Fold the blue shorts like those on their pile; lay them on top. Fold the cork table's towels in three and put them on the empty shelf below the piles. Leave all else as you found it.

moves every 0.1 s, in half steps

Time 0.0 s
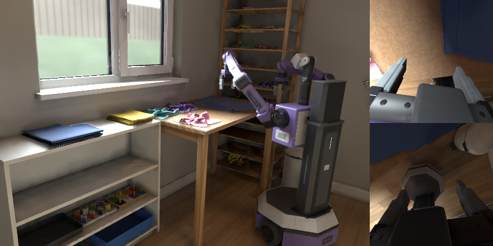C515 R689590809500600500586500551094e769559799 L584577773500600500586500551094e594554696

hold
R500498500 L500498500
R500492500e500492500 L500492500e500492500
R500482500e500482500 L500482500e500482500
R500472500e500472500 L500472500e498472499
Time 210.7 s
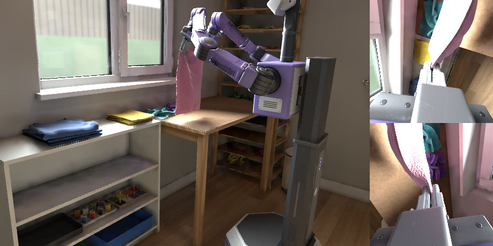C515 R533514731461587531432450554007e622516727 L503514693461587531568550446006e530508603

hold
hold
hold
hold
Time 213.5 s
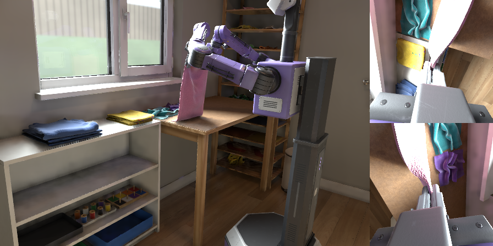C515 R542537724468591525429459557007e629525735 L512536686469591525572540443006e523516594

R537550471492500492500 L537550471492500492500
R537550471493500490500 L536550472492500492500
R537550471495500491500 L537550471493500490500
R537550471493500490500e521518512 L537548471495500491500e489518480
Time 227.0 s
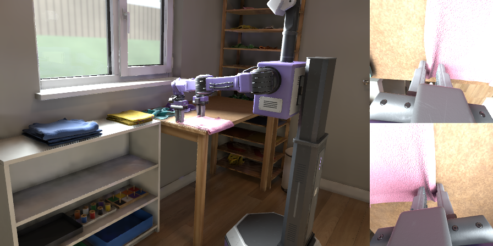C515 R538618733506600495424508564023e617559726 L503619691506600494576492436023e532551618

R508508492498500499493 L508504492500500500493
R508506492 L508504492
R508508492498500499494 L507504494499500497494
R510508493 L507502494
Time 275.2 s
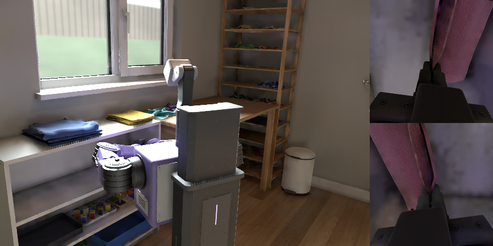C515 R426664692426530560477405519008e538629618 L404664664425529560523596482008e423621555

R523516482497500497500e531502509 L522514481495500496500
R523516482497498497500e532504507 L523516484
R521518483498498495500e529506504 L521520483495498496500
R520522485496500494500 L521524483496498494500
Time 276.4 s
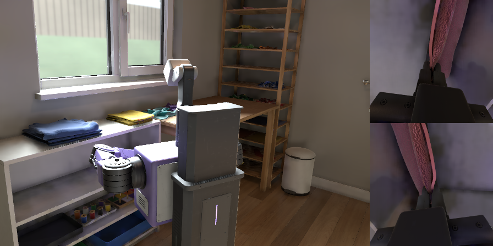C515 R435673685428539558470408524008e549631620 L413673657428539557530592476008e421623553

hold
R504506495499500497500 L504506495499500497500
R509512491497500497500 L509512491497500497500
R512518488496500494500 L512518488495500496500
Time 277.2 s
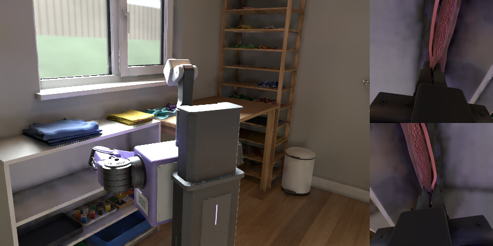C515 R438678682430544556466410528008e551630621 L416678654430544556534590473008e420625553

R509518491497500497500 L509516491497500497500
R508518492497500497500 L509516491497498497500
R508518492497500497500 L507518490497498497500
R507516490497498497500 L509518491497500497500
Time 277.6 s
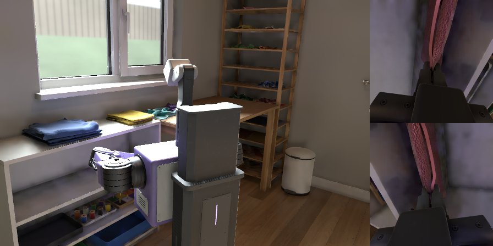C515 R440681681431546556465411529008e552631620 L417681652430546555536589471008e420626553

R507516490497500497500 L506516492
L504510495499500497500
R503506499499500497500
hold
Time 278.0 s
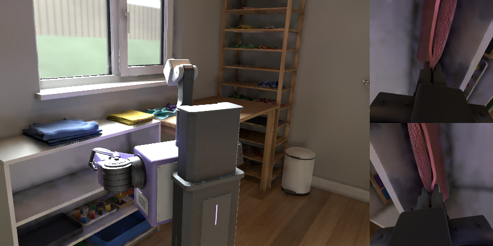C515 R440683680431547555463412529008e553632620 L418683652431547555537588471008e420626552

R500500500
hold
R501500498
R503502497498500499500 L501500498498500499500
R506502496497500497500 L504502495497500497500
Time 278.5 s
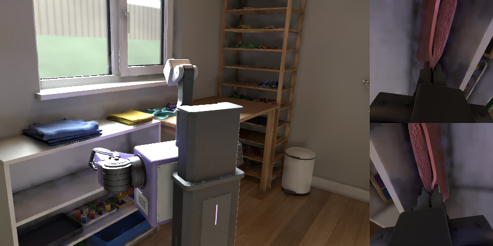C515 R441683679431547555463412530008e553631621 L418683652431547555537588470008e420626552

R507504494495500496500 L507504494495500496500
R507502494498500495508 L507504494495500496507
R503500497497500497500 L503500497497500497500
R500494500497500497507 L500494500497500497507
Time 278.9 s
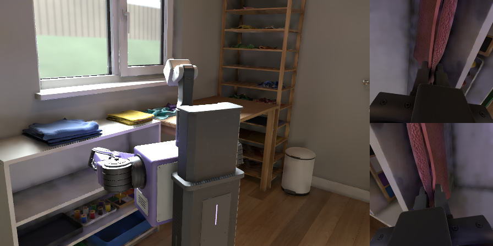C515 R442684679432550554461413531023e554630621 L419684651432550554539586468023e419626552

R497492501497500497500 L497492501
R495492502497500497507 L497492501497500497507
R497492503497500497500 L497492503
R497492501 L497492503497500497500
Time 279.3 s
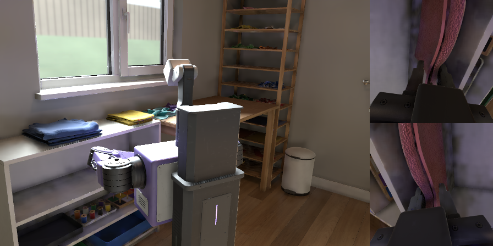C515 R441682679434553553459415533030e552627621 L419682651433552553541585467030e419625552

R503492497499500497500 L503494497
R509496491497500497500 L509496491499500497500
R515498487 L515498487499500497500e493504497
R515500485497500497500 L515498487497500497500
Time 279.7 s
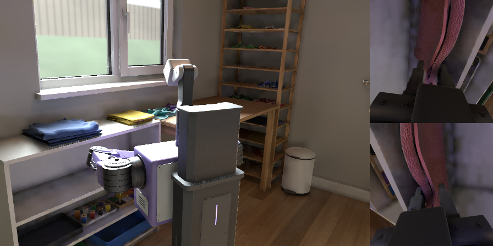C515 R443682678434554552458416534030e553625622 L420682650434554552542584466030e418624552

R515500485 L515500485497500497500
R515498487497500497500 L515498485497500497500
R515494485 L516494483
R514490482497500497500 L514490482499500497500
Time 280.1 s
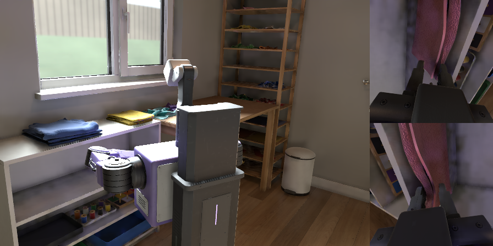C515 R446681675436556552456417535030e557624622 L424681647435556552544583465030e416624551

R515488480 L514488482499500497500
R515486480497500497500 L513488480497500497500
R515488480 L515488480
R515486480497500497500 L515486480497500497500e491498496
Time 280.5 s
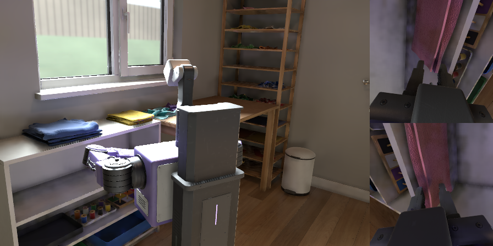C515 R449679671437558551455419536030e560621622 L426679643437558551545581464030e414622550

R510480478e518492499 L512478479e487496494
R506470476499500497500e515488500 L506470476497500497500e481490489
R502464475e511486500 L502464475
R502462475499500497500e511480500 L501462474
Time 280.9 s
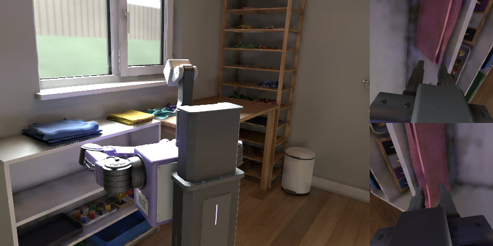C515 R450673667437559550453420537030e563619622 L428673639438560551547580463030e411621548

R503462473497500497500e513480499 L503464473498498499500
R503462473e511478500 L502464475496498498500
R502462475e509482500 L504462476
R502466477498500499500 L502466475499500497500
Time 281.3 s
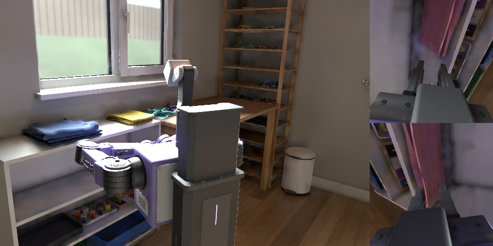C515 R451666662438561550452421538030e565616622 L428666634438561549548579462030e408617546

R501476483 L501476483
hold
hold
hold
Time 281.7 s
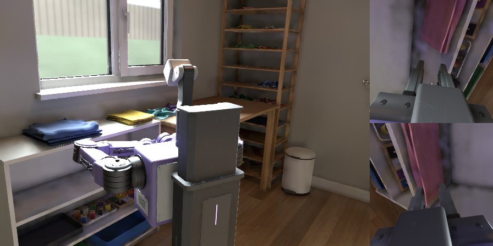C515 R451664660438561549452421538030e566614622 L428664633439561549548579462030e406615545

hold
R510498483492506492503 L498498484492506494503
R522498466486510487506 L497496468485512489506
R527494453483514484500 L493494456482514486500
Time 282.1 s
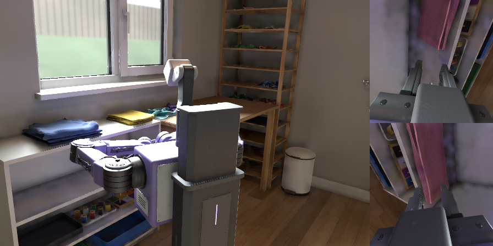C515 R453664657443567548450426545036e566612622 L428664629444567549550574455036e403614543

R531494450481516483500 L494494454481516483503
R530496452481516483500e498480499 L495496456481516483500e460498458
R528496451481516483505e498488499 L495496456481516483503e463500460
R528496451480516485500e492478499 L496498455480514485500e467500461
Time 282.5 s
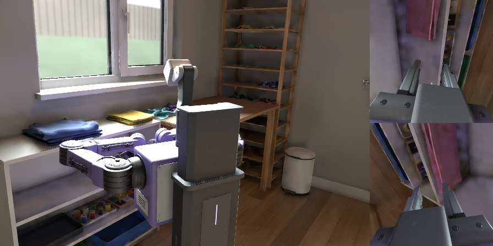C515 R459663648456577545448437558041e566609622 L427663621456578545552563442042e396613535

R529496449479516484503e490472498 L496496455480514485500e470498460
R530494452479516482500e490470498 L494494454480516485500
R528496451479516482503 L493496456480516485506
R528494451481516483500 L493496456479516482500
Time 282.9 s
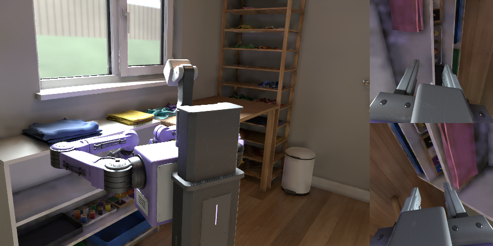C515 R464662639469587539449450570047e565604622 L426662612469587539551550430048e390613527

R529494449481516483503 L495496456479516482500
R531496450481516483500 L493496456480516485500
R527496455481516483500 L496496459482514486500
R518498469e492490499 L498498471487510490500
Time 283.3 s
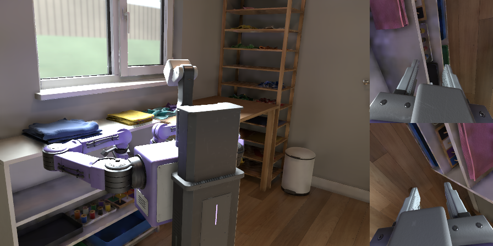C515 R469661630481593531452464580050e563598621 L426661604482593531548536420048e386612520

R508498486493506495500 L499498487493504495503
hold
hold
hold
hold
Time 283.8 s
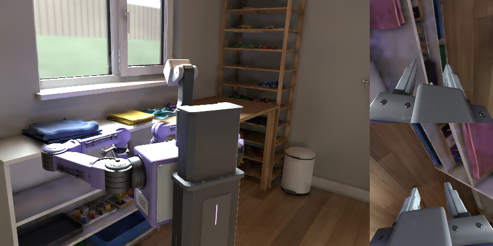C515 R470661629483594530453466581050e562598621 L426661603483594529547534419051e386612519

hold
R500498500 L500498500
R500492500e500492500 L500492500e500500500
R500482500e500482500 L500482500e500490500
R500472500e500472500 L500472500e500476500
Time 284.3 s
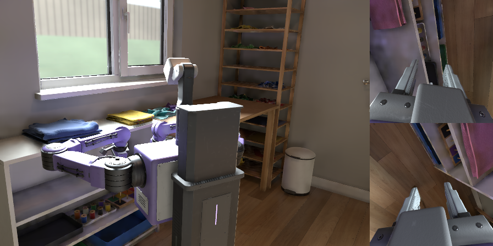C515 R470659629483594530453466581050e562597621 L426659603483594530547534419051e386611519

R500464500e500464500 L500464500e500464500
R500456500e500456500 L500456500e500456500
R500446500e500448500 L500448500e500448500
R500438500e501444498 L500440500e500442500
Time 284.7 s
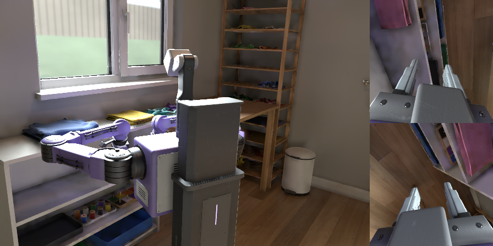C515 R470650629483594530453466581050e562589621 L425650603483594530547534419051e386603519

R500444500e501448498 L500444500e500446500
R500452500e500454500 L500450500e500454500
R500452500e500452500 L500450500e500454500
R500452500e500452500 L500452500e500452500
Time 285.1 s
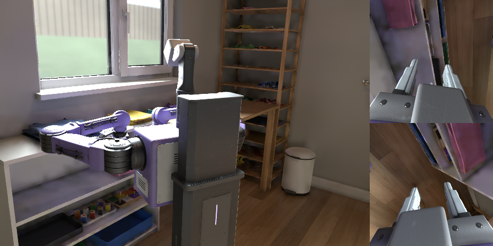C515 R470640629483594530453466581050e562580620 L425640603483594529547534419051e386594519

R501452498e500452500 L501452498e500452500
R501452498e500452500 L500452500e500452500
R500452500e500452500 L500452500e500452500
R500454500e500454500 L500454500e500454500
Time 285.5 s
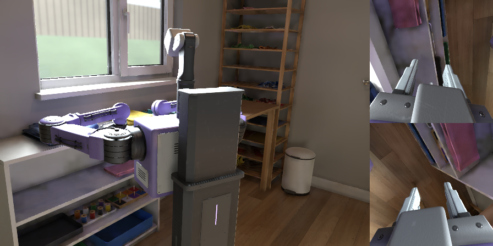C515 R470631629483594530453466581050e562570620 L425631603483594530547534419051e386585519

R500456500e500456500 L500456500e500456500
R500456500e500456500 L500456500e500456500
R500456500e500456500 L500456500e500456500
R500456500e500456500 L500456500e500454500
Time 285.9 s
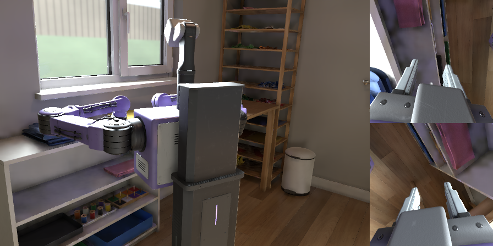C515 R470623629483594530453466581050e562562620 L425623603483594530547534419051e386576519

R500456500e500456500 L500456500e500456500
R500456500e500456500 L500456500e500456500
R500456500e500456500 L500456500e500456500
R500456500e500456500 L500456500e500456500
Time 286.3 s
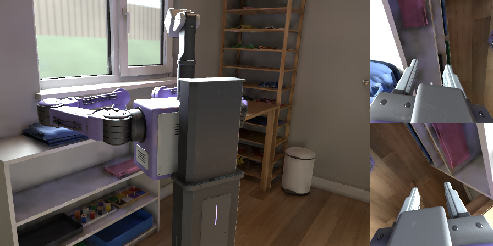C515 R470615629483594530453466581050e562554620 L425615603483594530547534419051e386568519

R500458500e500456500 L500458500e500458500
R500456500e500456500 L500456500e500456500
R500456500e500456500 L500456500e500456500
R500456500e500456500 L501456498e500456500
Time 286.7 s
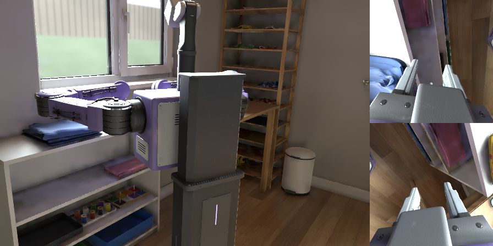C515 R470607629483594530453466581050e562546620 L425607603483594530547534419051e386560519

R501456498e500456500 L501456498e500456500
R500454500e500456500 L500454500e500456500
R500454500e500456500 L500454500e500456500
R500458500e500456500 L500456500e500456500
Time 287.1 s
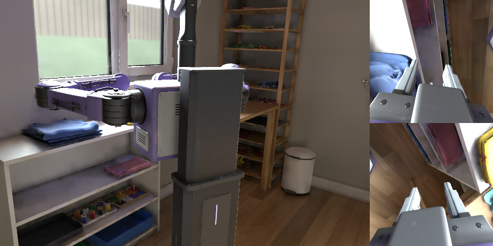C515 R470598629483594530453466581050e562537620 L426598603483594530547534419051e386552519

R500458500e500456500 L500458500e500456500
R500456500e500456500 L500458500e500456500
R500458500e499458502 L500460500e500458500
R500468500e499462502 L500468500e500462500
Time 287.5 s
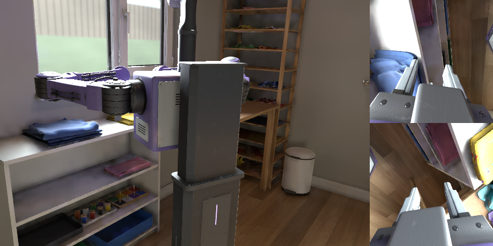C515 R470591629483594530453466581050e562529620 L425591603483594530547534419051e386544519

R501478498e499472502 L500478500e500474500
L500490500
hold
hold
L500496500
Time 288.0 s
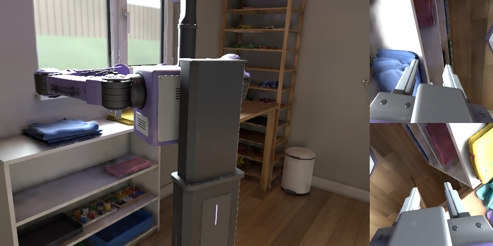C515 R470589629483594530453466581050e562526621 L425589603483594529547534419051e386540519

hold
hold
hold
B500500498
B501500492
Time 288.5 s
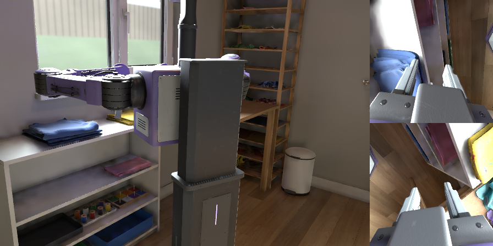C515 R470589629483594530453466581050e562526621 L426589603483594530547534419051e386540519

B501500484
B502500476
L502500501 B502500469
R502498501 B503500461
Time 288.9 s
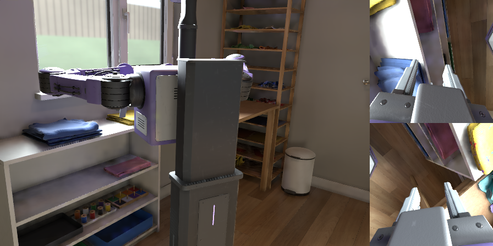C515 R478589632485594531458466584050e569526618 L432589609485594531542534416051e387540528

R502500501 L502500501 B503500455
B504500449
R502500501 B504500443
B504500437
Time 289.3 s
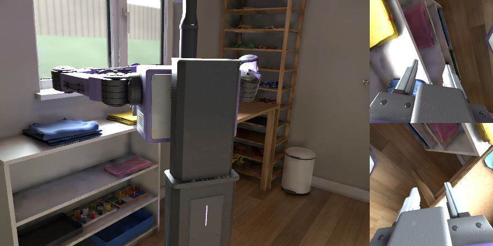C515 R496589637490594533471466589050e585526610 L447589622489594532529534411051e391540548

R502498501 B505500432
R503498499 L503498499 B506500428
B506500424
L502500501 B505500420
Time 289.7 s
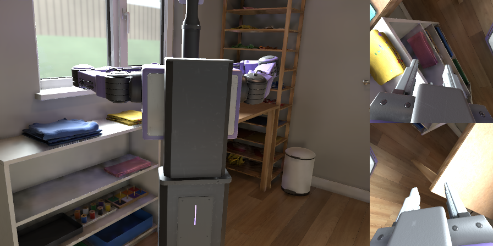C515 R524589640497594534490466593050e605526594 L473589635496594534510534407051e402540575

B506499417
B506499415
B506499414
B506499414
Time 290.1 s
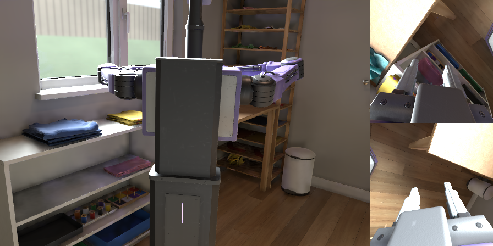C515 R556589636505594534514466593050e623526571 L505589643505594534487534407051e422540602

R501500498 B507499414
B507499414
B506499415
B506499418
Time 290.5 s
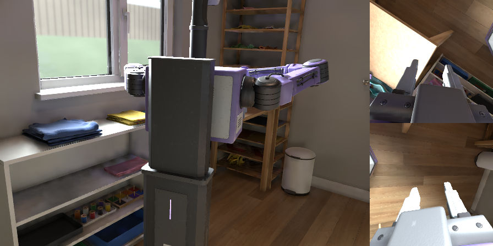C515 R587589623513594531537466587050e636526544 L540589643513594531464534413051e448540624

B506499421
B505499424
B505499427
B505499432
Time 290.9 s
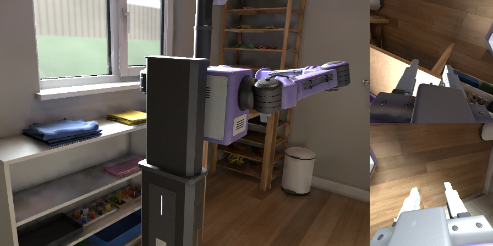C515 R611589605520594528555466576050e641526518 L569589636520594528445534424051e476540638

B505499437
R499500502 B504499443
B503500449
B503500456
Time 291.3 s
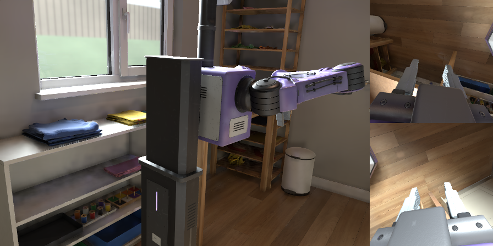C515 R626589589524594524567466566050e640526497 L590589626524594524433534434051e499540644

L497498501 B503500462
R499498502 B502500468
L499500502 B501500476
R497498501 L497500501 B501500484
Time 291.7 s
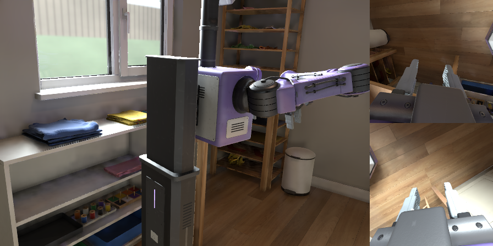C515 R634589579527594521573466559050e639526486 L601589619526594521427534441051e512540646

R497498501 B501500491
B502500497
B507500500
B515500501
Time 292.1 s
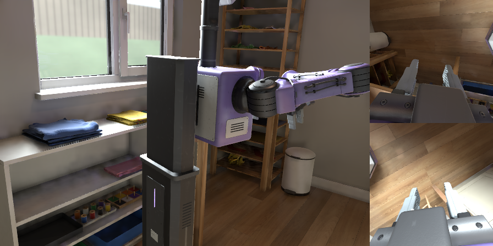C515 R635588578527594521574466557050e639526485 L603588618527594521426534442051e515540647

B524500501
B531500501
B539500501
B546500501
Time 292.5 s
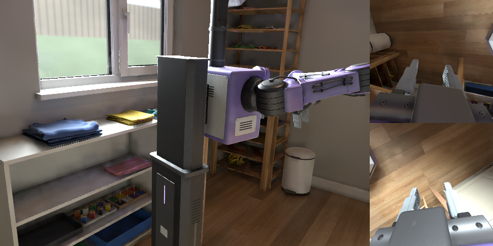C515 R645588585527594521574466557050e649526492 L614588626527594521426534443051e525540654

B552500501
B557500500
B562500500
B567500500
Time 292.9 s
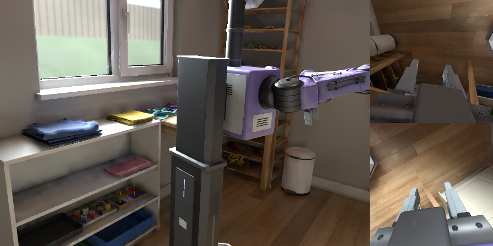C515 R664588599527594521574466557050e668526507 L632588640527594521426534443051e544540669

B570500499
B572500499
B573500499
B573500499
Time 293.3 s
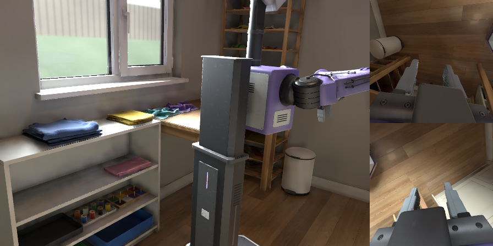C515 R688589618527594521575466557050e691526525 L657589659527594521426534443051e568540687

B573500499
B572500499
B569500499
B565500499
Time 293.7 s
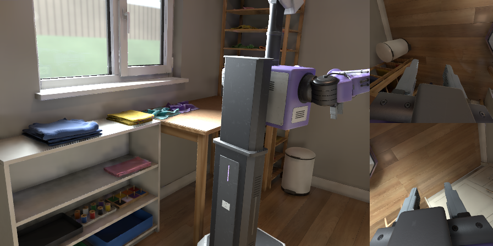C515 R712589636527594521575466557050e715526543 L681589677527594521425534443051e593540706

B561500499
B556500499
B551500499
B544500499
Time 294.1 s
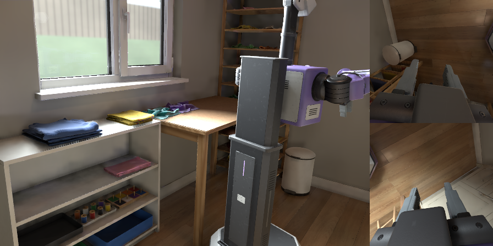C515 R732589651527594520575466557050e735526558 L701589692527594521425534443051e612540721

B537500499
L496498498 B529500500
B522500500
R496498498 B514500500
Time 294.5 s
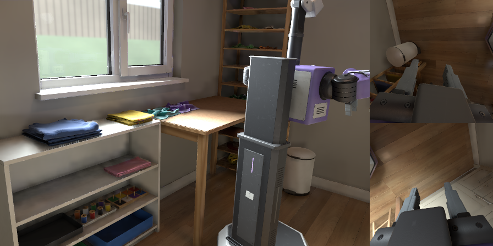C515 R742589658527594520575466557050e745526566 L711589700527594521425534443051e623540729

hold
B501500502
B501500507
B502500514
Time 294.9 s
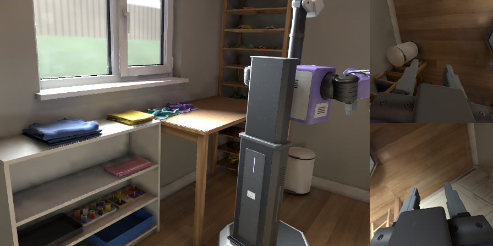C515 R743588660527594521574466557050e747526568 L711588701527594521426534442051e623540730

B503500520
B504500526
R499500502 B506500532
L497498501 B506500538
